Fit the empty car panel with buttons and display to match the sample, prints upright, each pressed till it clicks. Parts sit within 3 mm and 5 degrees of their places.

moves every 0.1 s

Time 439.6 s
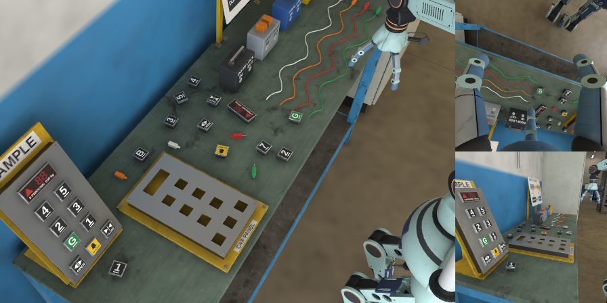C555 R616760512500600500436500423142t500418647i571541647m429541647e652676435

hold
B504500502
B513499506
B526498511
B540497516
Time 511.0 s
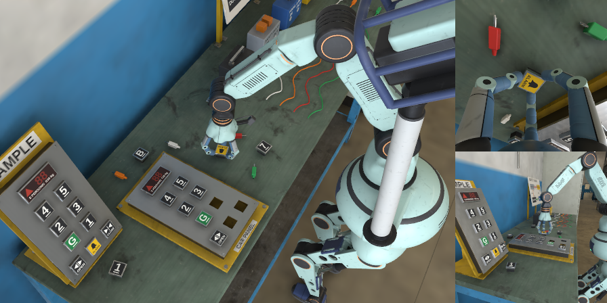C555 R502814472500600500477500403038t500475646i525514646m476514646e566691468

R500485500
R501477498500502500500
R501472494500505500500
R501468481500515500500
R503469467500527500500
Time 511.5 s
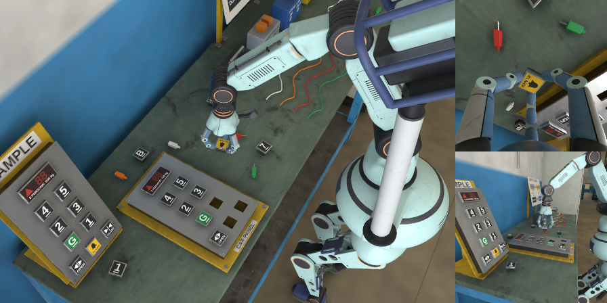C555 R502801469500600500467500406038t500475646i525514646m476514646e573686465

R504481456500536500500
R505495451500541500500
R504502450499542500500
R504504450499542500500
R505504450499542500500
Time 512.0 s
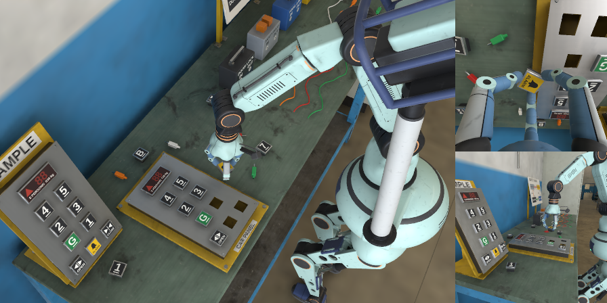C555 R505797443500600501412500453038t500475646i525514646m476514646e575684457

R505504450499542500500
R504504449499543500500i485494494m515493494
R504504451499541500500
R504504455499538500500
R504504462499533500500
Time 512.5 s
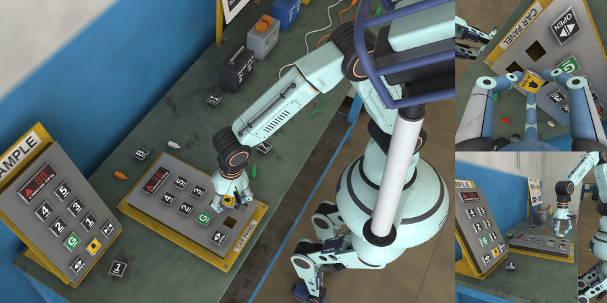C555 R508799416500600501404500527038t500476646i525514646m476514646e572687447

R502502473499523501500
R502501484499514500500
R501500493499507500500
R500500498
hold
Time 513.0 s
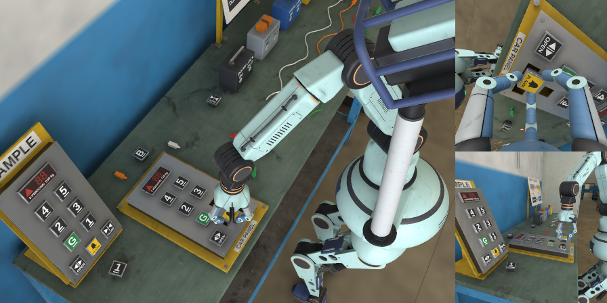C555 R508800408500600500413500550038t500476646i525514646m476514646e571688444

hold
hold
R500505500i484493494m516494494
R500510500500499500500
R499513500
R499514500
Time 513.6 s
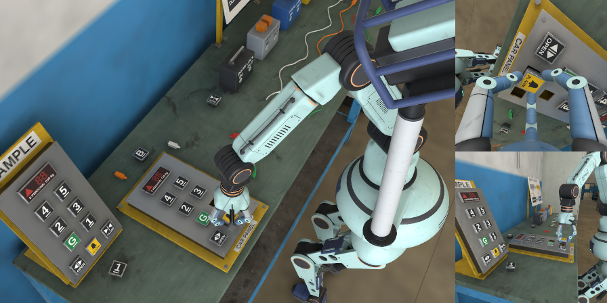C555 R508803408500600500413500549038t500476646i525514646m476515646e570689443

R500513500
R500510500
R500507500
R500502500
hold
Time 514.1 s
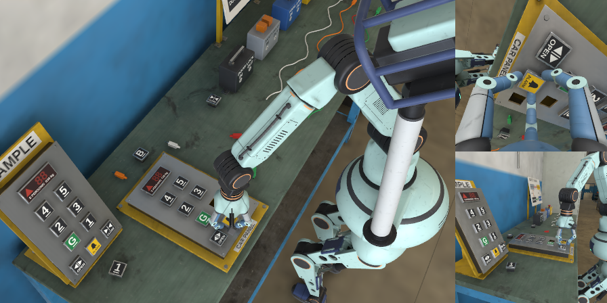C555 R509807408500600500413500549038t500476646i525514646m476514646e568690442

Rt500509497i484494494m516494494
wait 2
Rt500505498i492497497m508497497
Rt500500499i499500500m501500500
Rt500498500i502501500m498501500
Rt500496500i503502500m497502500
Rt500490500i507504500m493504500
Rt500490500i508505500m492505500
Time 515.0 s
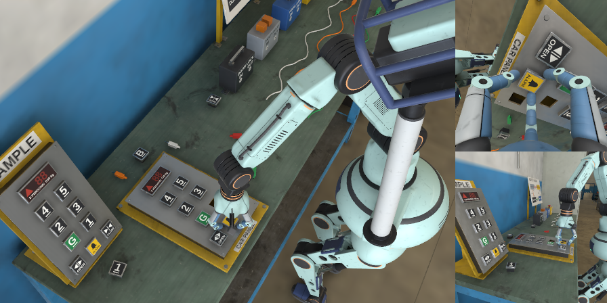C555 R509807408500600500413500549050t500468646i529517646m472517646e568690442

Ri508505500m492505500
Ri507504500m493503500
hold
Ri506503501
Ri506502501m501499500
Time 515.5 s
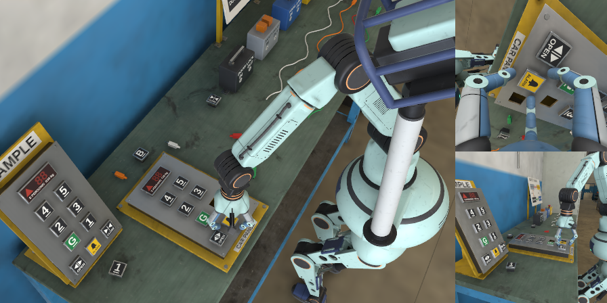C555 R509807408500600500413500549062t500463646i533521646m464520646e568690442

Rm503499500
hold
Ri505500501m503499500
R499496499i505499501
R499486499m502499501
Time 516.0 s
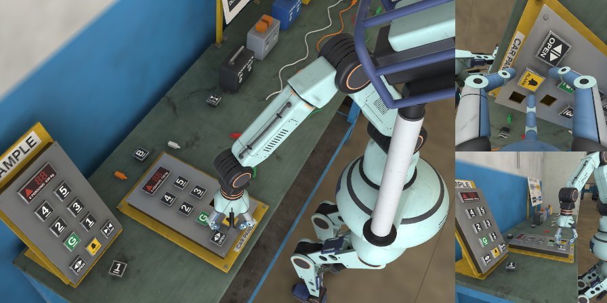C555 R508807408500600500413500549061t500463646i534521646m467519646e568690442

R499478505
R499475516i500499500m501499500
R497481532i495498500
R495490549i494498500
R494498560500499500500
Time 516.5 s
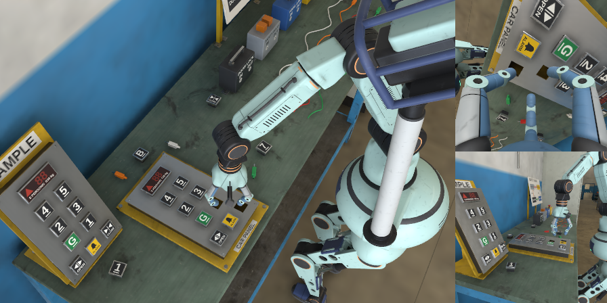C555 R506797425500600500413500549058t500463646i533519647m469518646e574685450

R493503563
R493505563501499500500
R493506564
R493506563501499500500
R493506564
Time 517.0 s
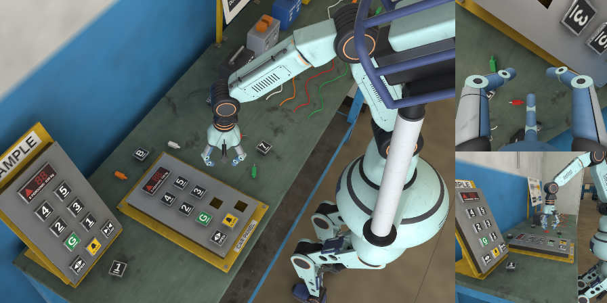C555 R502799459500600499412500547057t500463646i532518647m469518646e574685461

R493506564501499500500
R493506563
R493506563501499500500
R493506563
R493506564501499500500
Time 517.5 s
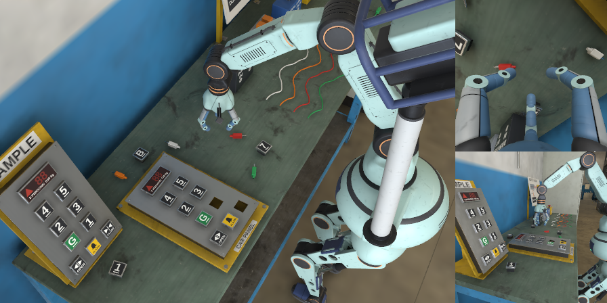C555 R498802490500600499411500546057t500463646i532518647m469518646e569690473

R493506563
R493505559501499500500
R493505555
R495504544
R497503529
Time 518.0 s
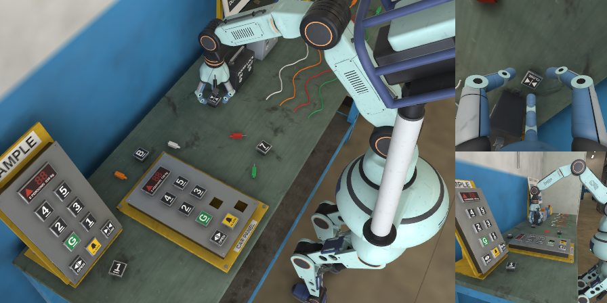C555 R495805522500600499411500545057t500463646i532518647m469518646e563699486

R498502516
hold
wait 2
R500500500
hold
hold
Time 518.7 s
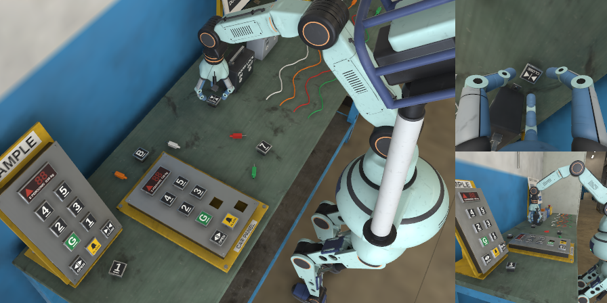C555 R494805524500600500411500545057t500463646i532518647m469518646e562701488

R499508501
R499517502500499500500
R499521502
R500519501
R501511500
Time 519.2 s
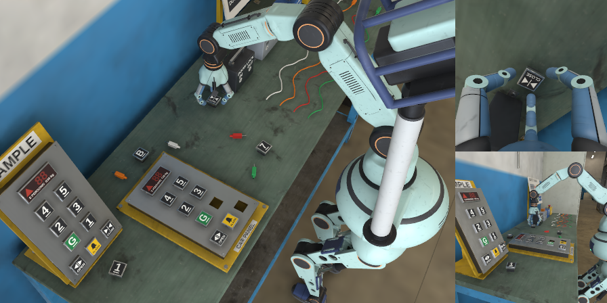C555 R494813525500600500410500544057t500463646i532518647m469518646e559704490

R500503500
hold
hold
Rt500511500i489494499m510494500
hold
Rt500511500i489494500m510494500
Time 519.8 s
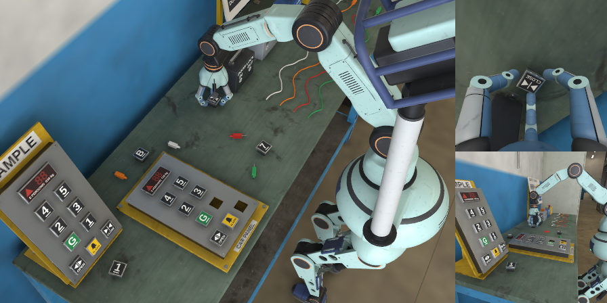C555 R494814525500600500410500544047t500469646i527516647m473515647e559704490

Rt500499500i498499499m502499499
Rt500502498i493496496m507497496
Rt500507496i488494494m513494494
Rt500509496i487494494
Rt500508497i487495495
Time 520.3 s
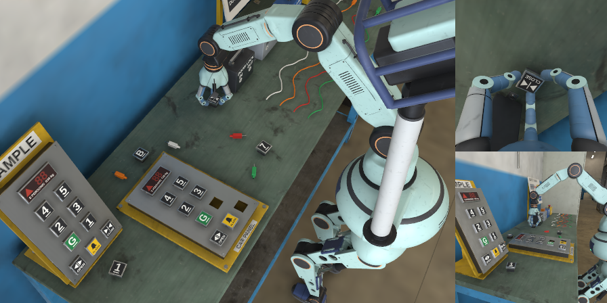C555 R494814525500600500410500544039t500473645i525513646m475513646e559704490

Rt500507498
hold
hold
R500493500
R500484500
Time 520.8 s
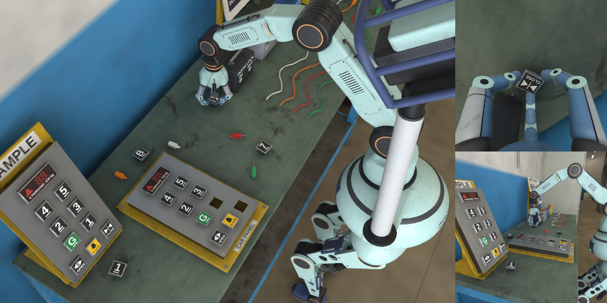C555 R494813525500600500410500544039t500473645i524513646m475513646e560704490

R501475498
R501469494500498500500
R504464481500492500500
R507463466500486500500
R510475451500480500500
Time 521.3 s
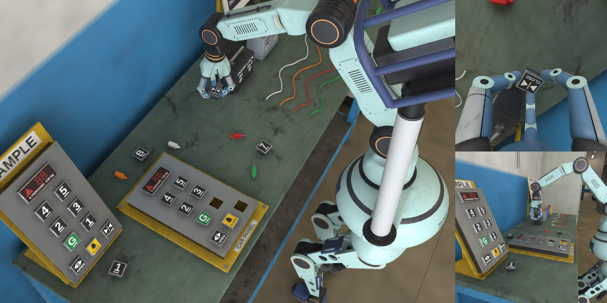C555 R495798519499600500407499537039t500473645i524513646m475513646e567694483

R511492443500476499500
R511501438500475499500
R512504437500475499500
R512505438499474499500
R512505439499474500500
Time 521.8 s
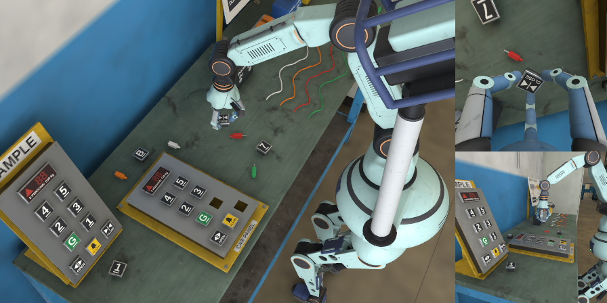C555 R502795484500600501401500488039t500473645i524513646m475513646e575686470

R512505438499474500500
R512505437499474500500
R512505438499475499500
R512505437499474499500
R512505438499474500500
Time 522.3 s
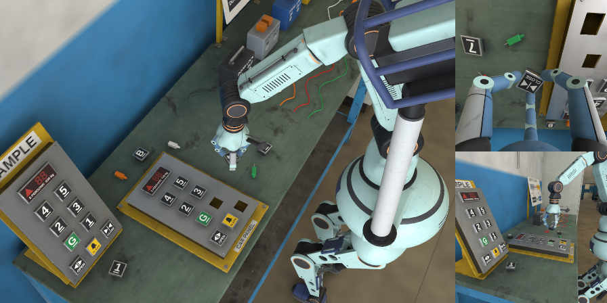C555 R509797454500600501415500447039t500473645i524513646m475513646e579683460

R511505439499475500500
R511504444499477499500
R509504450499479499500
R506503464499485500500i487496495m513495495
R504502478499491500500
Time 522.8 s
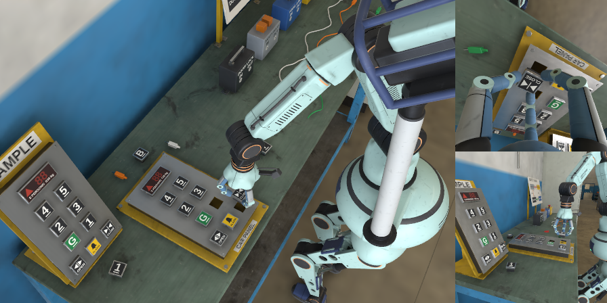C555 R515800423500600501447501415039t500473645i524513646m475513646e578683451

R502501490
hold
hold
hold
hold
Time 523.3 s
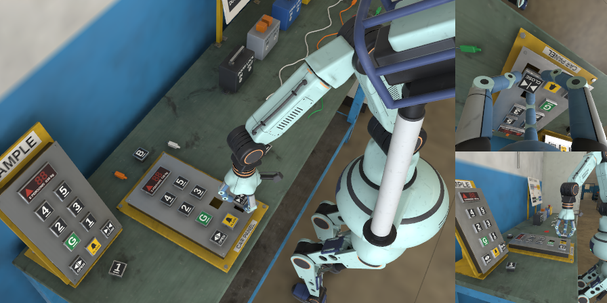C555 R516800420500600500450500414039t500474645i524513646m475513646e578683450

R500504500500499500500
R500509500
R500513500
R501513500m514496495
R501512500
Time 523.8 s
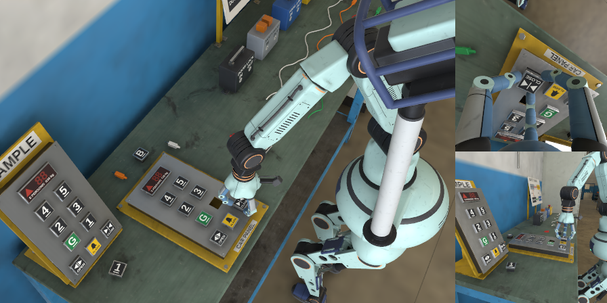C555 R516805420500600500450500413039t500474645i524514646m475513646e575685449

R500509500
R499505500
hold
hold
Rt500505499i490496497m510497497
Rt500502499i496499499m504499499
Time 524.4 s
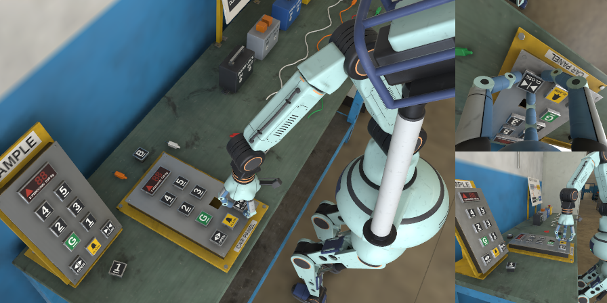C555 R516807421500600500450500413039t500474646i525514646m475513646e574686449

Rt500499500i501501500m499501500
Rt500497500i503502500m497502500
Rt500495500i504502500m496502500
Rt500492500i506504500m494504500
Rm496503500
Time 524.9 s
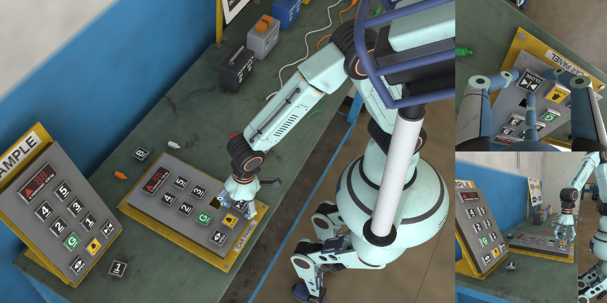C555 R516807420500600500450500413052t500466646i530517646m470517646e574686449

Rt500496501
hold
hold
R501490500
R501479500i500500501
R500468500
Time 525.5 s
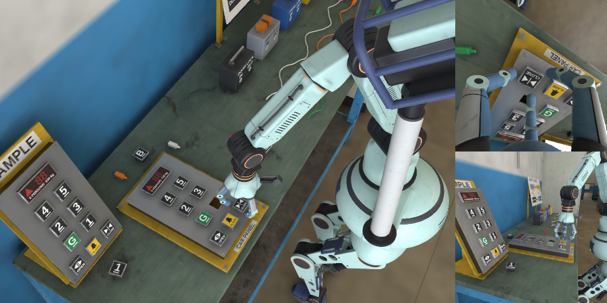C555 R516803420500600500450500413057t500464647i532518646m469518646e577684450

R500464500
R500468500
R500477500
R500488500
hold
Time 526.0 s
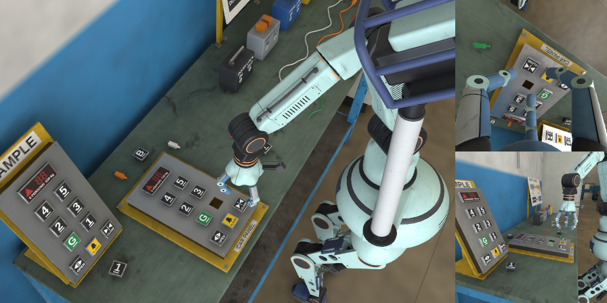C555 R516789420500600500450500413057t500464647i532518647m469518646e584680452

hold
R500500500
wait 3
B500501500
B500504500
B499508500
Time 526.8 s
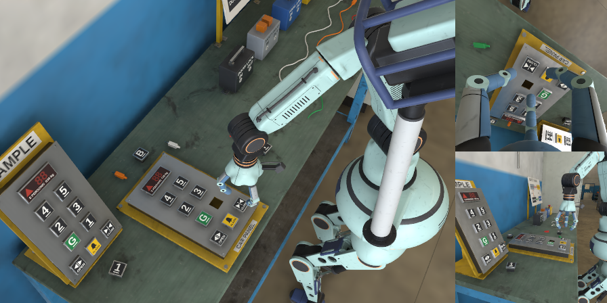C555 R516788420500600500450500413057t500464647i532518647m469518646e583680452

B498513500
B498517500
B498521500
B497525500
B496528500
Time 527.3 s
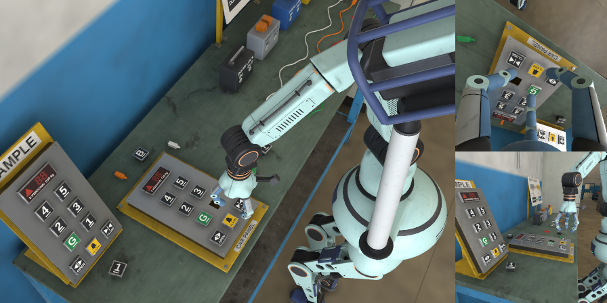C555 R511789410500600500450500413057t500464647i532518647m469518646e580680443

B496531499
B496533499
B496535500
B496536500
B496537500
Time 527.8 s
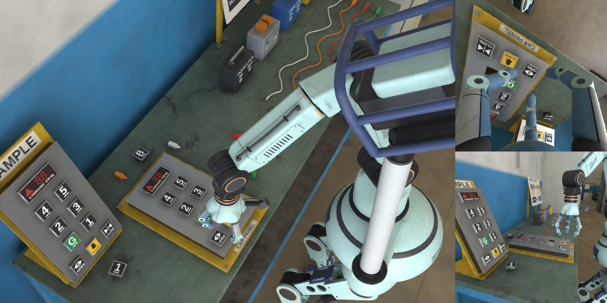C555 R504789392500600500450500413057t500464647i532518647m469518646e572680426

B496538500
B495538500
B495537499
B496536499
B496535500
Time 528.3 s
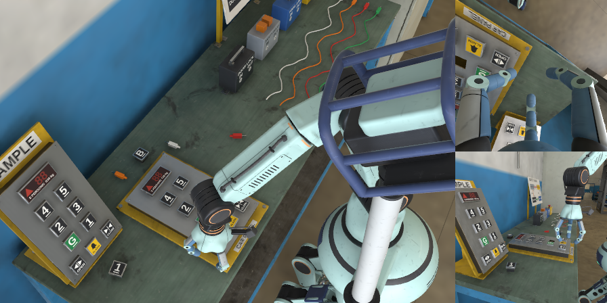C555 R496789374500600500450500413057t500464647i532518647m469518646e564680407

B496533500
B496531500
B497527500
B497524500
B498521500
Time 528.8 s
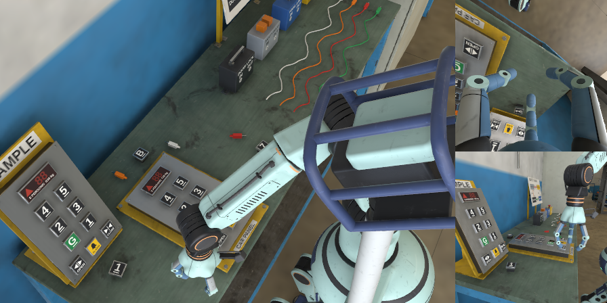C555 R490789360500600500450500413057t500464647i532518647m469518646e558680392

B498517500
B499512500
B499508500
hold
hold
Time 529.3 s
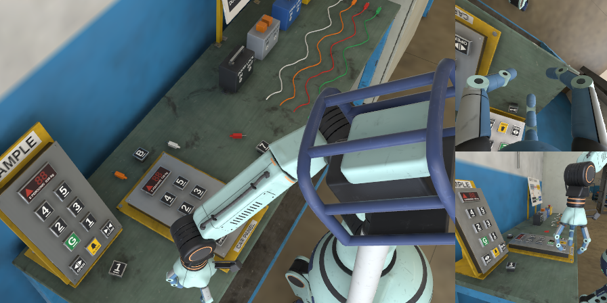C555 R488789355500600500450500413057t500464647i532518647m469518646e556680387

hold
hold
hold
R493502502500505500500
R484505506500511500500
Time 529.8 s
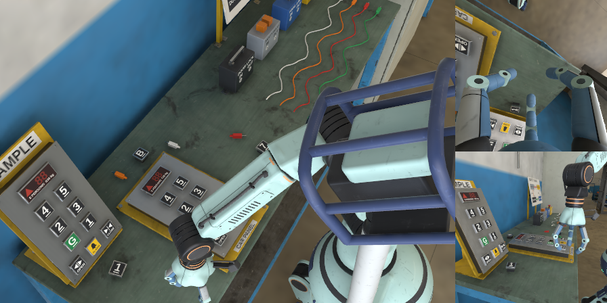C555 R486789356500600500446500416057t500464647i532518647m469518646e555681387

R470510511500521500500
R457513515500530500500
R448516519500537500500
R443518521500541501500
R441519522500542501500
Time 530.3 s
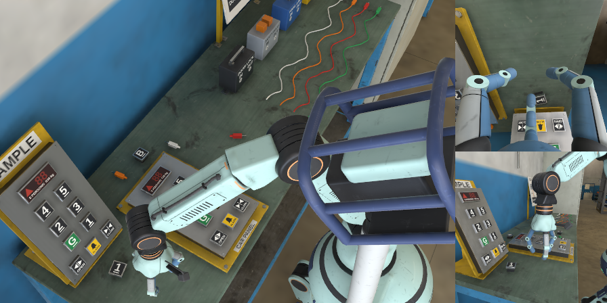C555 R463796364501600500410501457057t500464647i532518647m469518646e537691385

R441519523500542501500
R445517521500540501500
R453515518501534501500
R465511513501525502500
R478507508500516502500
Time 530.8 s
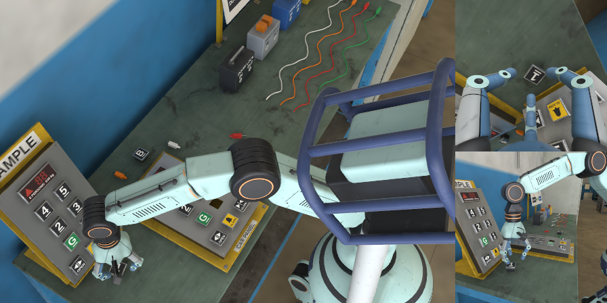C555 R436805374500600500403500524057t500464647i532518647m469518646e517711387

R489502503500508501500
hold
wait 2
R500500500
hold
hold
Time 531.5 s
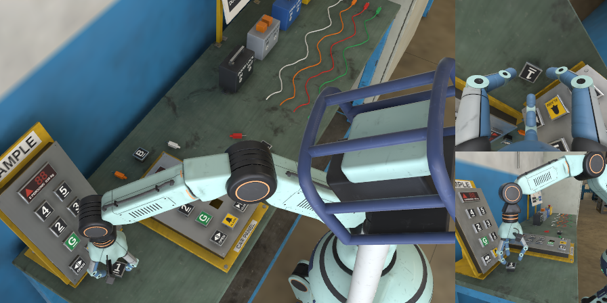C555 R434805375500600500404500528057t500464647i532518647m469518646e515713387

R501509500500499500500
R501517500
R501520500500499500500
R500518500
R500511500
